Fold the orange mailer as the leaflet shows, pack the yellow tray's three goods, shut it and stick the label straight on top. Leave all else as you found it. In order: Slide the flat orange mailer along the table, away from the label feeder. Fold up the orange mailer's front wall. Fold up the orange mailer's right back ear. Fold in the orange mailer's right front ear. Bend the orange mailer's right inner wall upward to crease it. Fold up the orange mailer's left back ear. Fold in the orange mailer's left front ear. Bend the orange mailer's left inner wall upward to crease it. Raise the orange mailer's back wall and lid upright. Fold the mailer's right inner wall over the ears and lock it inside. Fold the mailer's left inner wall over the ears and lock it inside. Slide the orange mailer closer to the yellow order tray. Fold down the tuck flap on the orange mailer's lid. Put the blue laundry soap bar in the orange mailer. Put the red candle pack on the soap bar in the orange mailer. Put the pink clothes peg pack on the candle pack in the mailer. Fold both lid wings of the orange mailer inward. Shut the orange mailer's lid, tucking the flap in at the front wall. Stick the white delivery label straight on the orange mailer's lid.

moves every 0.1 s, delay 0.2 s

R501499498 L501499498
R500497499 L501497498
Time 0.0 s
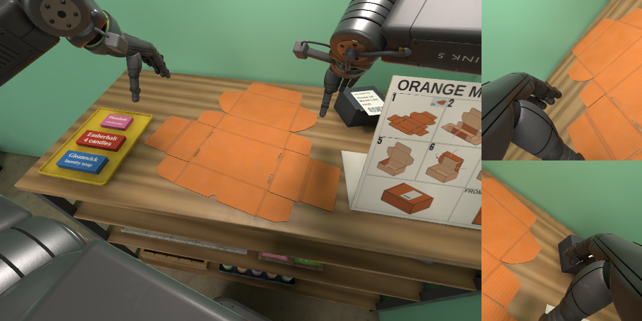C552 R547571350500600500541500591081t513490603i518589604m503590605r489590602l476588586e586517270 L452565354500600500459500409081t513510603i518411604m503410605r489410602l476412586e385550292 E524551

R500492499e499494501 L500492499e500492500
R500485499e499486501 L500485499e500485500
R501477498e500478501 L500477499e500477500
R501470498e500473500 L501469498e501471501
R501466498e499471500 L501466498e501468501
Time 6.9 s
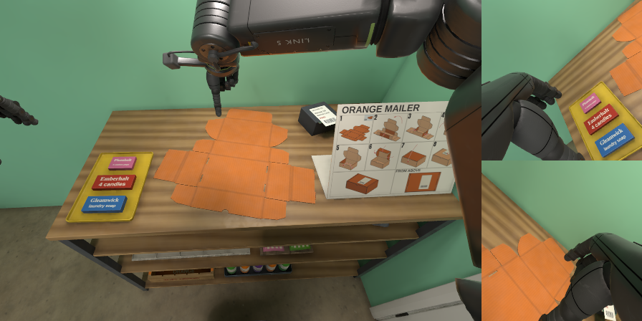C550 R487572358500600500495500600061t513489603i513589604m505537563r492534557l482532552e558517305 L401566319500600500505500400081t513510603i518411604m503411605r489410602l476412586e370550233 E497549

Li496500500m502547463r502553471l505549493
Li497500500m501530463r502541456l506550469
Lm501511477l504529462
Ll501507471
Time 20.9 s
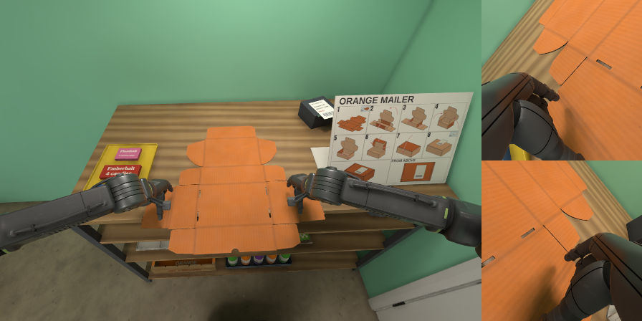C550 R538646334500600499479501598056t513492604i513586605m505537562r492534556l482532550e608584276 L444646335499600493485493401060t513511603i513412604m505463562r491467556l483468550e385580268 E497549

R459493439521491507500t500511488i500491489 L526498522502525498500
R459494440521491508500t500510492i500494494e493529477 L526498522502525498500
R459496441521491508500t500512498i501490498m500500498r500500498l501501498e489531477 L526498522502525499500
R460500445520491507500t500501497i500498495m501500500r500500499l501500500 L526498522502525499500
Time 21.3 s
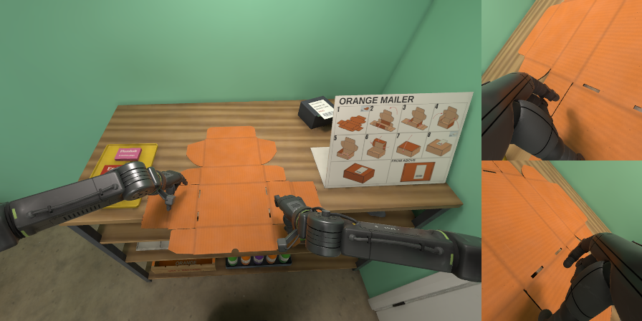C550 R525644316493598521471478593034t513507595i513572596m505537562r492534556l482532550e608592269 L452646342499600495458495409060t513511603i513412604m505463562r491467556l483468550e389580275 E497549

R464512456515493506500t500503499i500497499l500500499 L526499522502525499500
R469526471510496504500t501510497i501491499m500500498r500500498l500500499 L526498522502525498500
R476538486505498502500t500498498i500502498m500500501r500500501l500500501 L525498523502525498500
R481541498t500500499i500500498m499500500r500500501l500500501 L525498523502525498500
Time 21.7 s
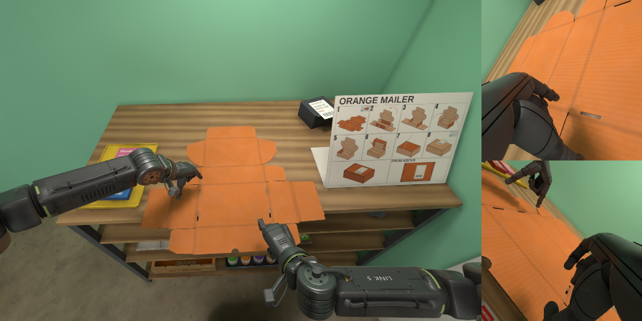C550 R513646302485591538466459585024t513514593i513565595m506537561r492534554l482533549e603603262 L461646349499600497435497424060t513511603i513412604m505463562r491467556l483468550e396579283 E497549

R488532511t500497498i500502497m500500502 L526499522502525498500
R493518521t499496499i499504499e489504512 L526499522503525498500
R497505526 L526499521503525499500
R498494526 L526501520503525499500
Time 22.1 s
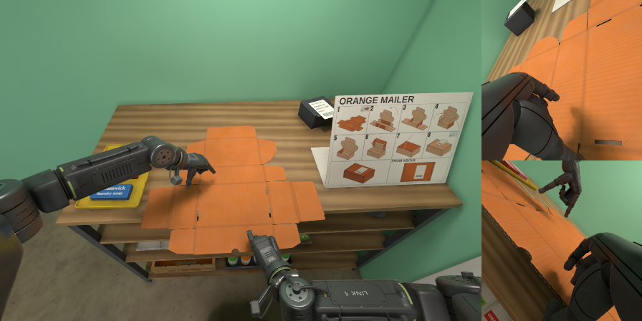C550 R508657304484591539465458584025t513513591i513566592m505537562r492534555l482533550e597608261 L469645357500600498416499445060t513511603i513412604m505463562r491467556l483468550e405580290 E497549

R499477520t500498500 L529509517502520499500
R499460513 L530518512501515499500
R500448510e507484516 L525525506
R500444510e507482519 L516526502
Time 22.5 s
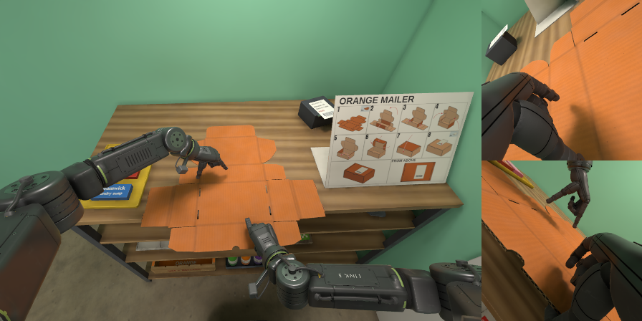C550 R507652311484591539465458584031t513509591i513570592m505537563r492534555l482533550e596606266 L478648363502600500406501467060t513511603i513412604m505463562r491467556l483468550e419583296 E497549

R499444514e505481522 L507519500501501500500
R498445519e503482523
R498447524t500500499e500481525
R498450528e499479527 Lt500497501
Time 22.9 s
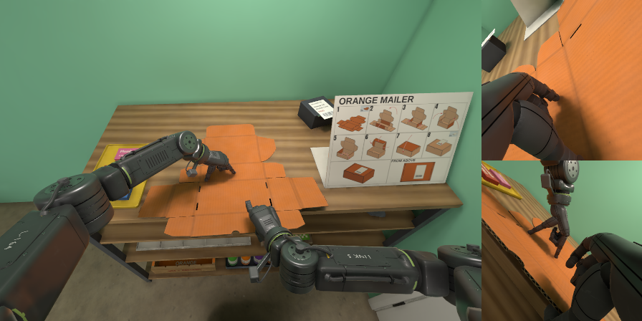C550 R507635316484591539465458584032t513509591i513570592m505537563r492534555l482533550e598601273 L482654364502600500405502470063t513513602i513412604m505463562r491467556l483468550e427587297 E497549

R498454531t500501499 Lt500496501i500498499
R498459533 Lt500495502
R498463534 Li500497499
R498470530 Lt500494502
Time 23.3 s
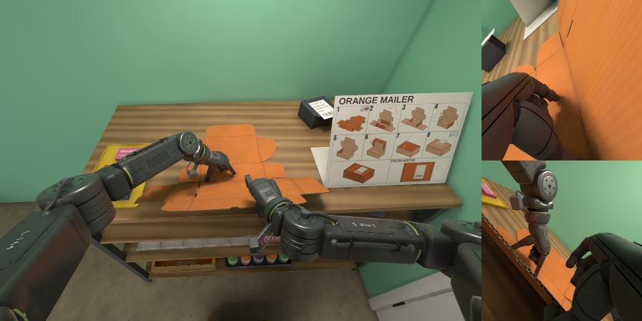C550 R506619326484591539465458584031t513509591i513570592m505537563r492534555l482533550e597594281 L482654364502600501405502470063t513514602i513413604m505463562r491467556l483468550e427587297 E497549

R499490509 Li500496499
R501513485 Lt500493502
R502532467e505517480
R502543461e505521475 Lt500493502
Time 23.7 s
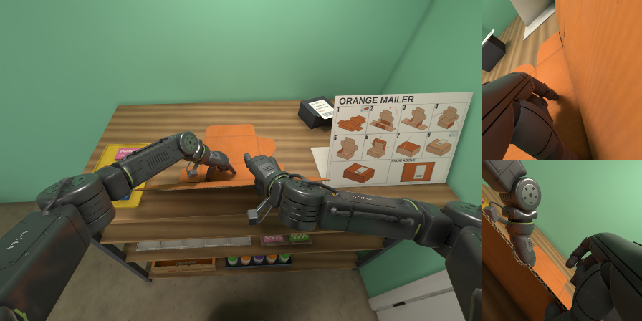C550 R506614331484591539465458584031t513509591i513570592m505537563r492534555l482533550e597592284 L482654364501600500405501470063t513513602i513411604m505463562r491467556l483468550e427587297 E497549

R501548462e504522473 Lt500492502
R501552466e502521473
R501554470e500520474
R501554475e499518476 L500500498t500492503
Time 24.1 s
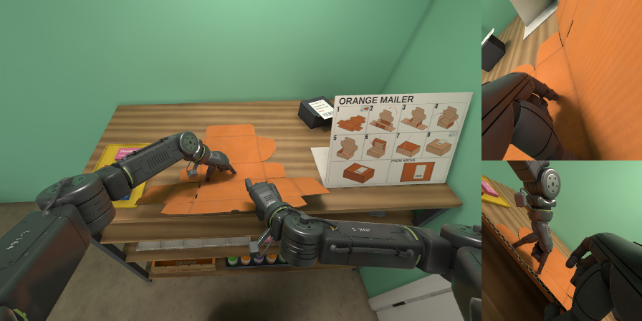C550 R507629319484590539465457584031t513510591i513570592m505537563r492534555l482533550e598599275 L482654365501600500405501470063t513512602i513411604m505463562r491467556l483468550e427587298 E497549

R501546482e498515482 L500489492t500491503
R500536489 L500478483500502499500
R500527494t500499500 L499479469500506499500i501500500e464489492
R500522495 L498488457500510499500t500503499i500501500
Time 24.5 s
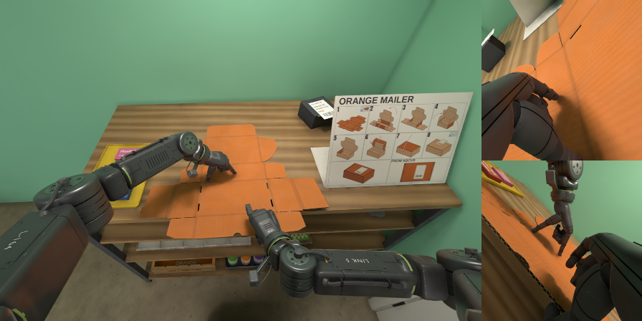C550 R507646312484591539465458584031t513510591i513570592m505537563r492534555l482533550e597604268 L482651361501600501404501471055t513504605i513410604m505463562r491467556l483468550e423586296 E497549

R500521496 L497501453500512499500t500506498
R500521497 L497509457500512500500
R500521497 L498515470t500504499i500497499
R500520498 L499518483
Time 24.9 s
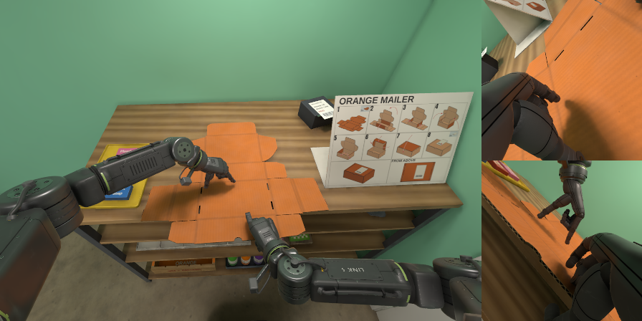C550 R507652312484591539465458584031t513509591i513570592m505537563r492534555l482533550e597606266 L482650350502600501402502481057t513509604i513415605m505463562r491467556l483468550e413585293 E497549

R500514498 L500514493
hold
R500502499
hold
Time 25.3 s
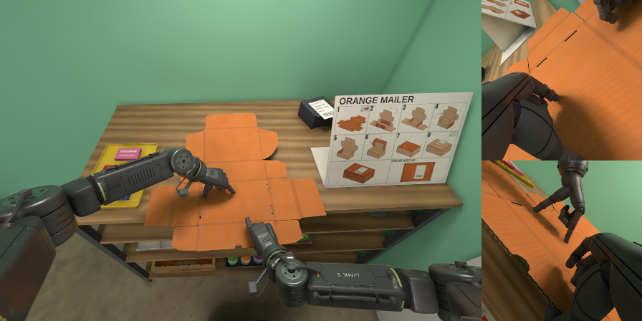C550 R507657311484591539465458584032t513509591i513570592m505537563r492534555l482533550e595608265 L481654346501600501401502485061t512512603i513412604m505463562r491467556l483468550e412587291 E497549

R500500500 Li500498499
Lt501498500
Lt501498501
Li501497499
R499500500 Lt502497501
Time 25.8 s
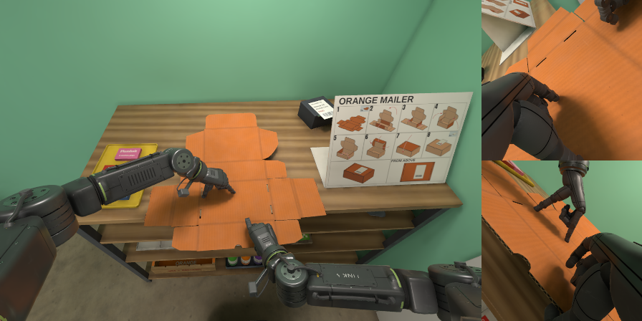C550 R507658311484591539465458584032t513509591i513570592m505537563r492534555l482533550e595608265 L482654346501600501401501485061t512512603i512413604m505463562r491467556l483468550e412587291 E497549

Li501496499
Lt502497501
hold
hold
R503488504500499500500
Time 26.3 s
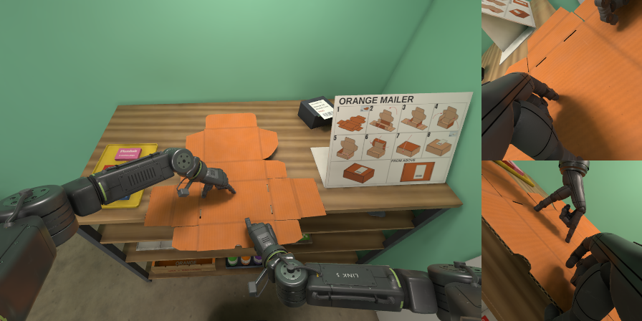C550 R507658312484591539465458584032t513509591i513570592m505537563r492534555l482533550e595608265 L481655346501600501401501485062t512512603i513410603m505463562r491467556l483468550e412587291 E497549

R505477510500498500500e510486510 Lt502496501
R505467515e511482515
R503465518 Li500501500
R500466522t500501500 Li501502501
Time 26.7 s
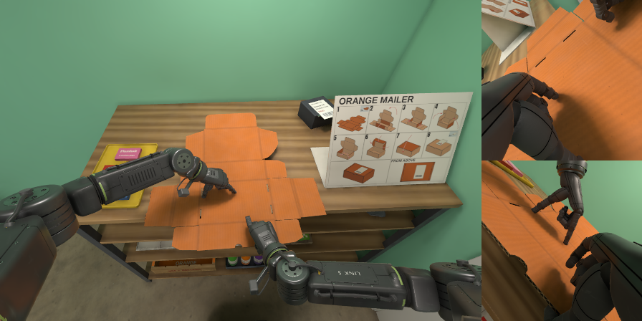C550 R508654313483591539464458583032t513508591i513570592m505537563r492534555l482533550e597605267 L481654346501600501401501485062t512511603i513409603m505463562r491467556l483468550e413587292 E497549

R498470527
R496476533497500499500t499503499 Lt502496501i503503502
R495483538493500497500 Li503504502
R495492541490500496500t500504499e488484532 Li503504502
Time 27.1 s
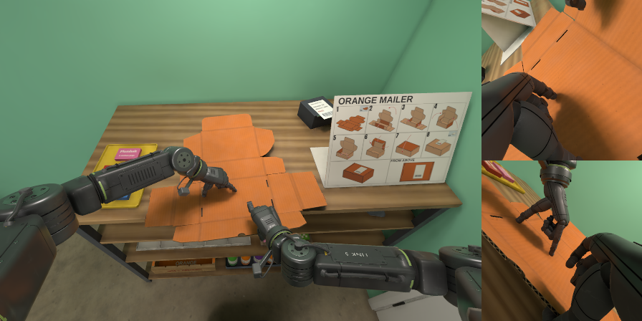C550 R508644321483591539464458583034t513507592i513570592m505537563r492534555l482533550e598601273 L481654347500600501401501484062t512510603i511408602m505463562r491467556l483468550e412587292 E497549

R495500541489500495500t500504499 Lt504497500i503504502
R495508539489500495500 Li502504502
R495514535490500495500
R496517529491500496500t501502499 Lt507498501
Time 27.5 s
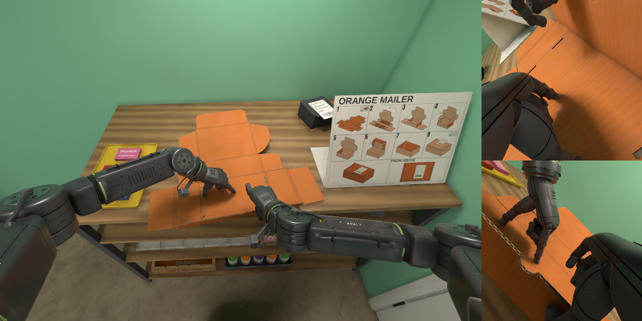C550 R508642332487595529462468587031t512509591i513570592m505537563r492534555l482533550e594596282 L481654346501600501401501485060t510509603i514411604m505463562r491467556l483468550e412587291 E497549

R497517522493500497500t502501499 Lt506498501
R498513514495501498500 Lt506497501
Li501501500
Lt505496501i501500500
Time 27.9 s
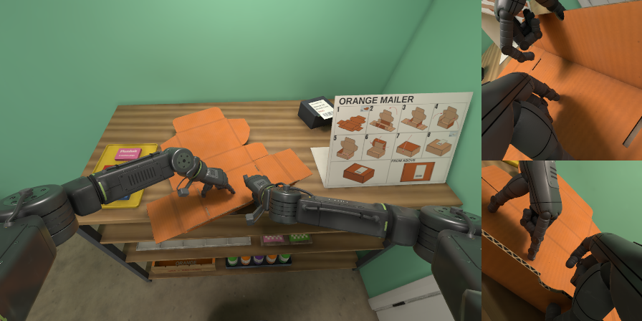C550 R507647341491598520460478589030t512511591i513570592m505537563r492534555l482533550e590595287 L481654346501600501401501485061t512511602i513412604m505463562r491467556l483468550e412587291 E497549

Rt501499500
R499502501500500500500
Rt501498500
R499502500
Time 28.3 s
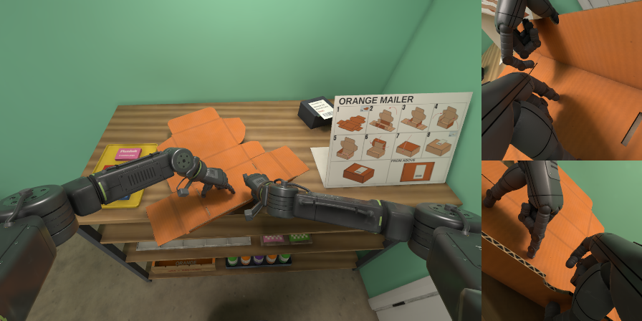C550 R507648342492598518461480590030t513510591i513570592m505537563r492534555l482533550e589595287 L481654346501600501401501485061t512511602i513412604m505463562r491467556l483468550e412587292 E497549

hold
Li500499500
Lt506496501
Rt500499500
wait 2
R500500499
R500491492503500501500
R501480484507500503500
R502470477510499504500e517497488
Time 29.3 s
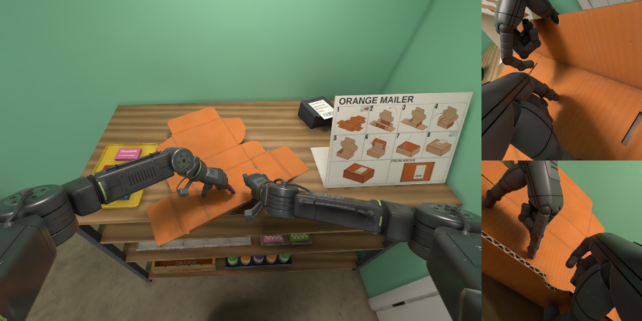C550 R507648342492598519461479590032t513509591i513570592m505537563r492534555l482533550e590595287 L481654346501600501401501485061t513511603i513412604m505463562r491467556l483468550e413587291 E497549

R505463475511498505500e522493487 Li500499499
R511461484512494506500t500501499e528486486
R517464498513489507500e532480485 Lt505497500i500498499
R525475519510486506500e531472490
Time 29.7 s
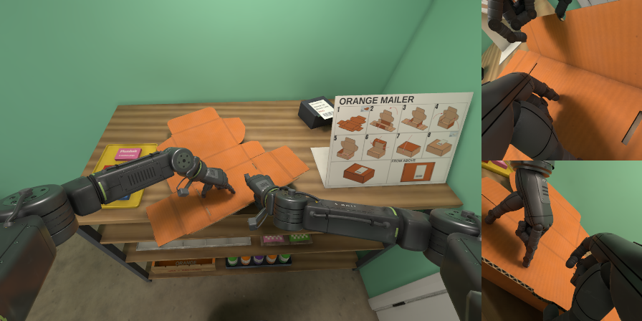C550 R509636335485594531459465584032t513509591i513570592m505537563r492534555l482533550e597593282 L481654346501600501401501485061t513510603i513411603m505463562r491467556l483468550e413587291 E497549

R530487537506484503500 Li501500500
R533497549502483501500 Li500502501
R534502555500483501500 Lt505496501i501503501
R534506557500485501500 Lt504496501i500505501
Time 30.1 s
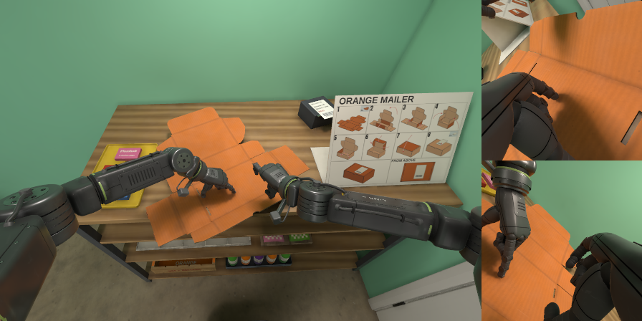C550 R516631345477591535448458575031t513509591i513570592m505537563r492534555l482533550e605584281 L481654346500600501401501485061t513511602i513410603m505463562r491467556l483468550e412587291 E497549

R533509557500488501500
R532513556499492499500 Li500506502
R531517556498495498500 Li500507502
R530520556498497497500 Li500508502
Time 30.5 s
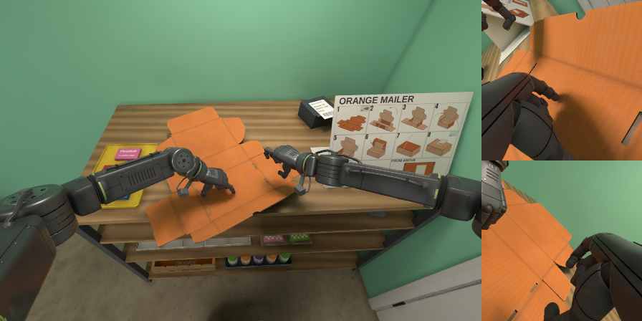C550 R527635363471591530438459566031t513509591i513570592m505537563r492534555l482533550e603573288 L481654346501600501401501485061t513511602i513412604m505463562r491467556l483468550e412587291 E497549

R528520553498498497500 Li500508502
R520513538 Li501509502
R511506521500499498500 L500503498500500499500i501509502
Li501510502
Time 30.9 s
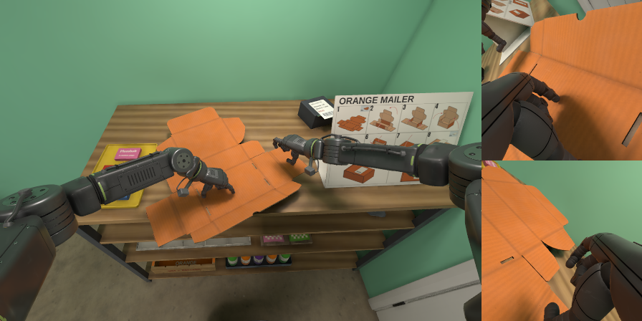C550 R537641380472592526434462565031t513509591i513570592m505537563r492534555l482533550e592567300 L481654346501600501401501485059t514511602i513415604m505463562r491467556l483468550e412587291 E497549

hold
Lt502497500
L499504498
Li501508502
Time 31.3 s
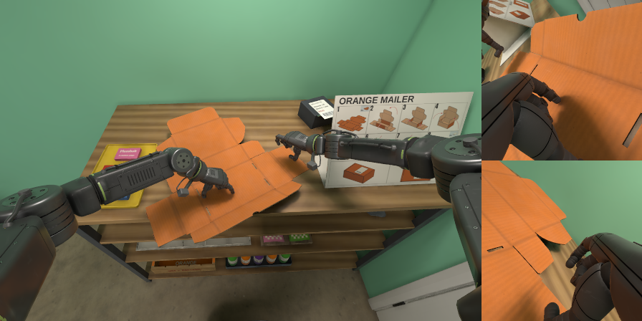C550 R537642382473593526434462565031t513509591i513570592m505537563r492534555l482533550e590567301 L482654346502600501401502485057t514510602i513417605m505463562r491467556l483468550e412587291 E497549

hold
hold
hold
Lt502497501
hold
hold
hold
hold
hold
hold
hold
hold
hold
hold
hold
Li500507501
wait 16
Li501508501
hold
hold
Li501507502
hold
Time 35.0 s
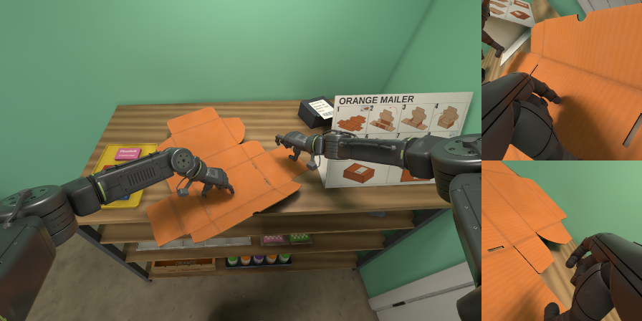C550 R537642382473593526434462565031t513509591i513570592m505537563r492534555l482533550e590567301 L482654346502600501401502485057t515510602i513418605m505463562r491467556l483468550e412587291 E497549

hold
hold
hold
hold
Li501506501
hold
hold
hold
hold
hold
hold
Li500506501
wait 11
Li501507501
hold
hold
hold
hold
